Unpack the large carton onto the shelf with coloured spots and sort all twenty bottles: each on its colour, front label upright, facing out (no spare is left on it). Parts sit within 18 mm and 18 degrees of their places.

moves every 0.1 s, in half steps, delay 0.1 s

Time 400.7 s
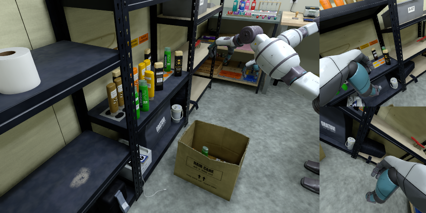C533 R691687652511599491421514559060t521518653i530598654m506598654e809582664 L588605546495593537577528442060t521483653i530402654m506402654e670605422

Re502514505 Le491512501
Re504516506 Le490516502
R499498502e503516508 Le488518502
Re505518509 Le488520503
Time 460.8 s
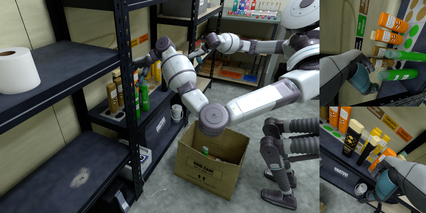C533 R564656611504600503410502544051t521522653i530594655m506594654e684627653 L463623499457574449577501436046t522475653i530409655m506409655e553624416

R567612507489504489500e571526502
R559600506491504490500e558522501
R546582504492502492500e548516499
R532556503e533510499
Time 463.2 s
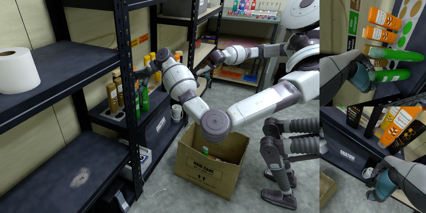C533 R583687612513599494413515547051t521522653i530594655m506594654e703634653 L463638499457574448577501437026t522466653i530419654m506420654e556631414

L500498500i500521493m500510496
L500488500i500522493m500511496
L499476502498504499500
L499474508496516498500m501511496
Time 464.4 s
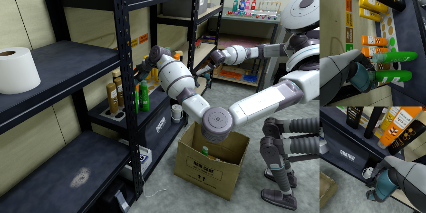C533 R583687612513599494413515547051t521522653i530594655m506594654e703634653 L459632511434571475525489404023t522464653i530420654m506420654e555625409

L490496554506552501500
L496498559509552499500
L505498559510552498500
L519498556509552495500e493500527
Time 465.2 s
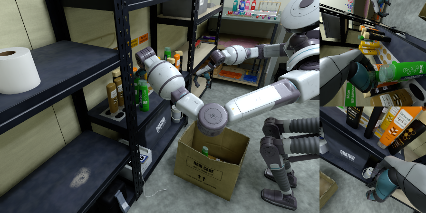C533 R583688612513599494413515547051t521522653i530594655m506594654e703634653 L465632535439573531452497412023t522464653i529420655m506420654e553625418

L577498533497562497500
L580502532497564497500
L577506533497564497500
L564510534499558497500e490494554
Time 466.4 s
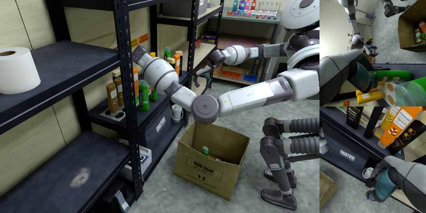C533 R583687612513599494413515547051t521522653i530594655m506594654e703634653 L492635550480574564405500470023t522464653i529420655m506420654e549626437

L498498499499506493500
L498496499498512488500
hold
hold
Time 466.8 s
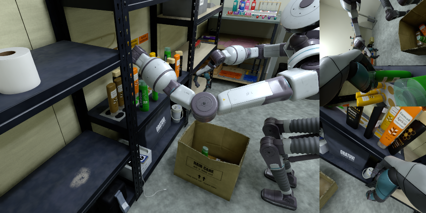C533 R583688612513599494413515547051t521522653i530594655m506594654e703634653 L492635550487576564403505475023t522464653i530420655m506420654e549625440

L501496498500500500500
hold
L500500500
L500506500497498501500
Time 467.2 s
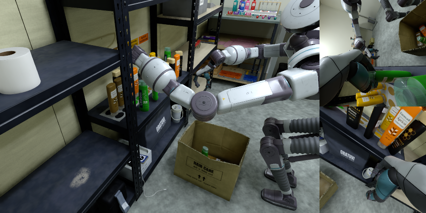C533 R583687612513599494413515547051t521522653i530594655m506594654e703634653 L492635550487576564403505475023t522464653i530420655m506420654e548624441

L500512500497496501500
L500512500
L500510500500498500500t501481494i500514495m500507497
L502504501t500493499i500505499m500502499
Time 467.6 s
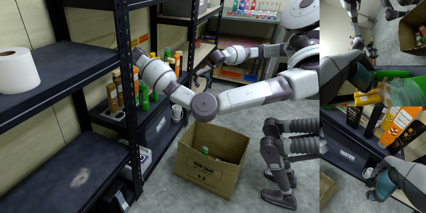C533 R583687612513599494413515547051t521522653i530594655m506594654e703634653 L492638550486576563404504474023t522464653i530420655m506420654e549625440

Lt500501500i500499500m500499500
hold
Li500499500m500499500
Lt500500499i500499500m500499500
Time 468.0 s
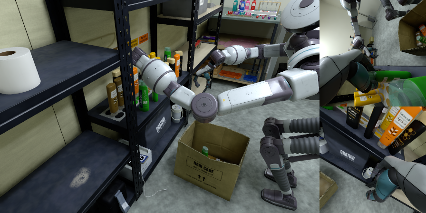C533 R583687612513599494413515547051t521522653i530594655m506594654e703634653 L492638550486576563404504473027t522466653i530418655m506419655e549626440

Lt500502500i500497500m500497500
Lt500504500i500496500m500496500
Lm500497500
Lt500502500
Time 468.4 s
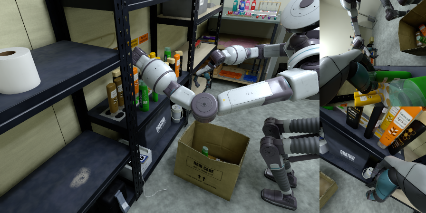C533 R583687612513599494413515547051t521522653i530594655m506594654e703634653 L492638550486576563404504473034t522469653i530415655m506415655e549626440

L500498500m500499500
L500480500t500503500i500497500m500497500
L500462500t500501500i500499500m500498500
L498452499500498500500t500503500i500497500m500497500
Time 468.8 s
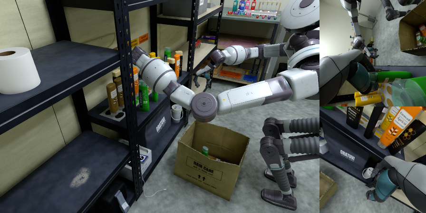C533 R583688612513599494413515547051t521522653i530594655m506594654e703634653 L492635550486576563404504473038t522471653i530413655m506413655e549625440

L498456499498494499500t500501500i500499500e494476493
L493462495498482499500t500503501i500497500m500497500
L489466491499468497500t500501501i500499500m500499500
L485468485499456497500t500503500i500497500m500497500
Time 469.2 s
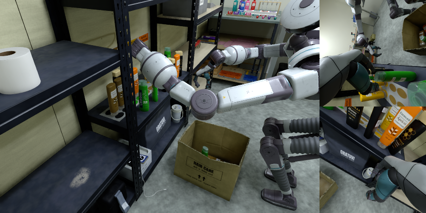C533 R583688612513599494413515547051t521522653i530594655m506594654e703634653 L491627550481577561407504465043t522474653i530410655m506410655e548621439

L478470484497448497500t500501500i500499500m500499500
L471474481498442495500t500504500i500496500m500496500
L466480479499438493500t500501500i499500500m500499500
L459484474499436493500t500504500i500497500m500497500e508488445
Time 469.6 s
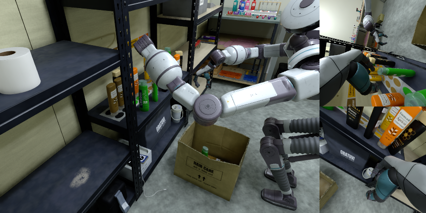C533 R583687612513599494413515547051t521522653i530594655m506594654e703634653 L485621546462579548427506432049t521476654i530407655m506407655e549621429

L453488473498436495500t500504500i500497500m500497500
L444494469499436493500
L436504466499436493500
L427510462499436491500
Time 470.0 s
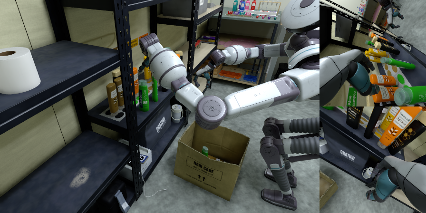C533 R583687612513599494413515547051t521522653i530594655m506594654e703634653 L474619539450582526465508407055t521480654i530405655m506404655e550618420

L423512461501436492500
L422512458501436492500
L422512458501436492500
L426510460502436494500e495486511
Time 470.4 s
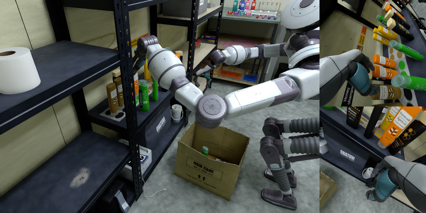C533 R583687612513599494413515547051t521522653i530594655m506594654e703634653 L458621529449586503510509401056t521480654i530404655m506404655e550616419

L431508462506434496500
L436504462505434498500
L438504462507434499500
L440504463506436501500
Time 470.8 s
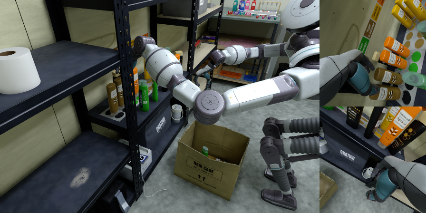C533 R583687612513599494413515547051t521522653i530594655m506594654e703634653 L444622521456588484553511416056t521480654i530404655m506404655e548614423

L441504464506436502500
L447504466505442504500
L456504470505452504500
L470506478503468503500
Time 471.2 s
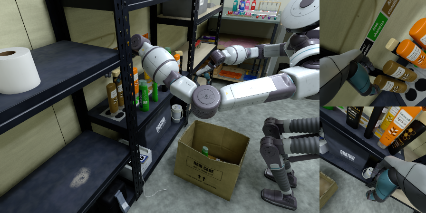C533 R583687612513599494413515547051t521522653i530594655m506594654e703634653 L433623513465589472583516446056t521480654i530404655m506404655e547612432

L480504485499480502500
L492504494
L496502498499496502500
Le501498494
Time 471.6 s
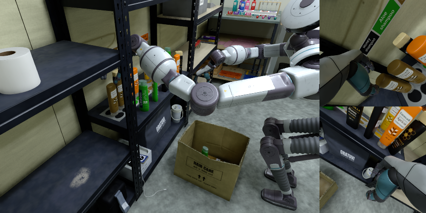C533 R583687612513599494413515547051t521522653i530594655m506594654e703634653 L430624510468589469589517457056t521480654i530404655m506404655e546612436

hold
hold
L503522499500498500500
L503546499
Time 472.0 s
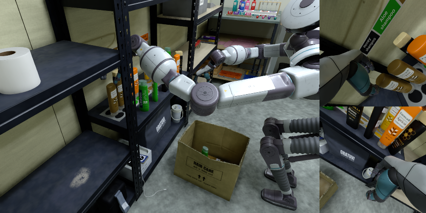C533 R583687612513599494413515547051t521522653i530594655m506594654e703634653 L430624510467589469589518457056t521480654i530404655m506404655e546611435

L501556498498498499500
L498548499t500496500i500503500m500502500
L500536500t500497500i500501500m500501500
L502526501t501491499i500506499m500503499
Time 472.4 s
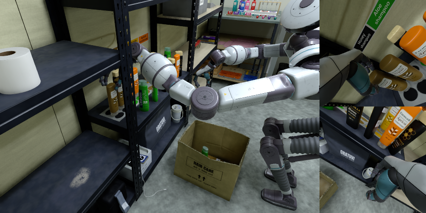C533 R583687612513599494413515547051t521522653i530594655m506594654e703634653 L430634510468589468589517459053t521479654i530406655m506405655e547616435

L500514500t500498500i500502500m500502500
L500506500t500496500i500505500m500505500
Lt499495500i500505500m500507500
Lt500496500i500506500m500510500
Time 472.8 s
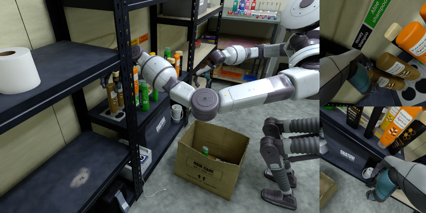C533 R583687612513599494413515547051t521522653i530594655m506594654e703634653 L430637510468589468589517459044t522474653i530410655m506409655e547618435

Lt500496500i500506500m500505500
Lt500501500i500501500m500505500
Lt501488497i500507498m500502498
Lt502474493i500515496m500506497
Lt503464488i499521493m501509496
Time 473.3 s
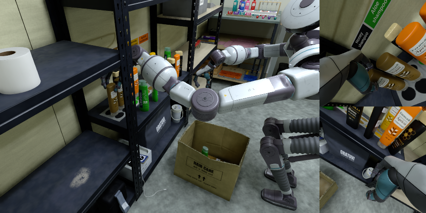C533 R583687612513599494413515547051t521522653i530594655m506594654e703634653 L430637510468589468589517459035t522470653i530415654m506416654e547618435

L500496500t503467489m501510497
L503486499t504466489i499523493m500511497
L507474499499500502500t504467489
L525466493495498502500i500522494e498484484
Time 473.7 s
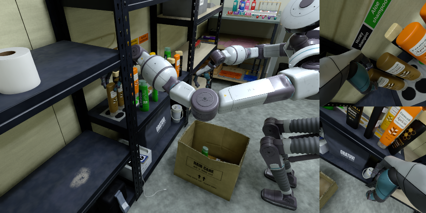C533 R583688612513599494413515547051t521522653i530594655m506594654e703634653 L430636510468589468589517458033t521469653i529415654m506416654e547618434

L545464491489496500500t503470490i500520494m501509497
L560466502489498500500t502472492i500518495m501508497
L567468520489498500500t502475493i500517495
L569470547t502476494i500516496m500507498
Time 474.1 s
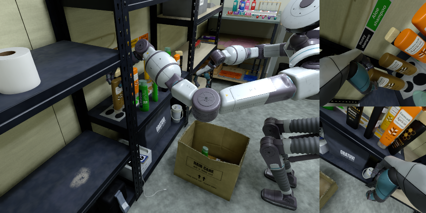C533 R583687612513599494413515547051t521522653i530594655m506594654e703634653 L440629509467587462590516459033t522469653i530415655m506416654e547615431

L567468572498500499500t502478494i499515496e493490536
L564470595503502497500i499514496m500506498e492488555
L558472608504502495500t501479494i499513496e493490573
L557480616506502496500e495494583
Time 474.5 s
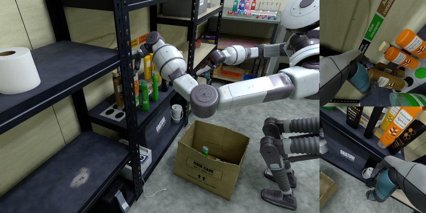C533 R583687612513599494413515547051t521522653i530594655m506594654e703634653 L453623525468587462590515458033t522469653i530415654m505416654e546614436

L555488615506502496500t501478494i500514496e497496584
L555494615507502494500t502475493i500516496m501507498e501496583
L557502616505502493500t502473492i500518495m501508497e505498589
L554510619505502493500e511500592
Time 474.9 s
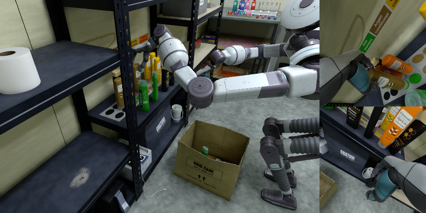C533 R583687612513599494413515547051t521522653i530594655m506594654e703634653 L465622549471589466590513458033t522469653i530415654m506416654e546614453

L545520617505502493500e514500593
L526524607e517498588
L506526594501504498500e518494580
L480526578501504503500e517492572
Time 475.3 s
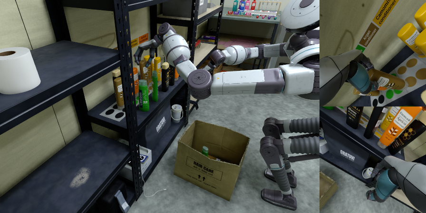C533 R583688612513599494413515547051t521522653i530594655m506594654e703634653 L472626572474591468590511457033t522469653i531416654m506416654e548613473

L458526567500504504500e519488567
L444528550501502509500e516486559
L439522537501502509500
L450512520501502507500
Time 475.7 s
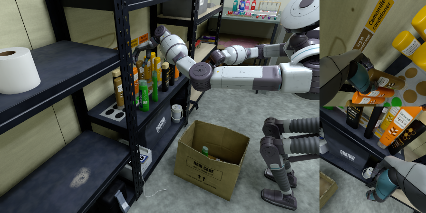C533 R583688612513599494413515547051t521522653i530594655m506594654e703634653 L463632585471590468589513455033t522469653i531416654m506416654e552610488

L468506508
L485502500500502504500
hold
hold
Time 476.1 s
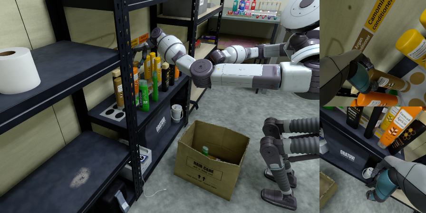C533 R583687612513599494413515547051t521522653i530594655m506594654e703634653 L457634587468589468588515454033t522469653i531416654m506416654e554608494

hold
L501506498501500503500
L501514498
L501516498
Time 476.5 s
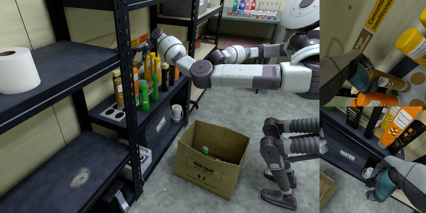C533 R583687612513599494413515547051t521522653i530594655m506594654e703634653 L457635587467589469587517454033t522469653i531416654m506416654e554609493

L500510500t502479495i499513497m500506498
L502504501t500493499i500504499m500502500
Lt500501500i500499500m500499500
hold
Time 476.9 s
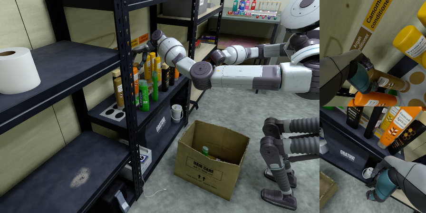C533 R583687612513599494413515547051t521522653i530594655m506594654e703634653 L458637587467589469587517454035t521470653i530415654m506416654e554611492

Lt500501500
Li500499500m500499500
Lt501503500i500497500m500497500
Lt501504500i500495500m500495500
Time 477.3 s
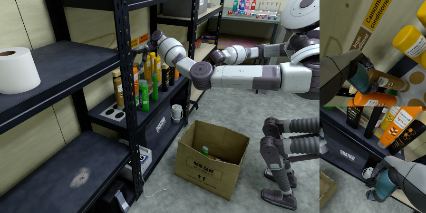C533 R583687612513599494413515547051t521522653i530594655m506594654e703634653 L457637587467589469587517454038t521472653i531413655m506414654e554611492

Li500497500
Li500499500m500499500
L498496499t500501500i500499500m500499500
L498480499t500503500i499497500m500497500
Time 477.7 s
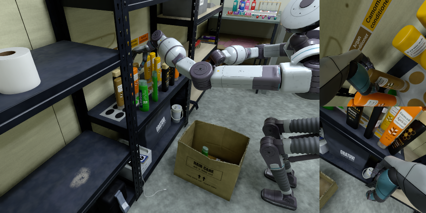C533 R583687612513599494413515547051t521522653i530594655m506594654e703634653 L458637587467589469587517454045t522475653i531410655m506410654e554611492

L500464500
L502456501m500497500
L504460502500504500500
L514470504498512499500
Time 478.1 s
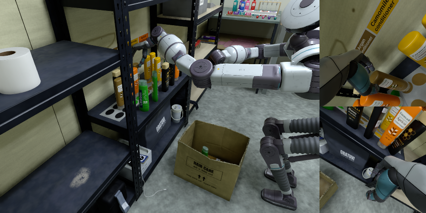C533 R583687612513599494413515547051t521522653i530594655m506594654e703634653 L458630587467589469587517454051t522478653i530407655m506407654e554608493

L527478509499524497500i500499500
L543486516500538496500e485514450
L555492519500550496500m500499500e482520440
L565498521500558496500
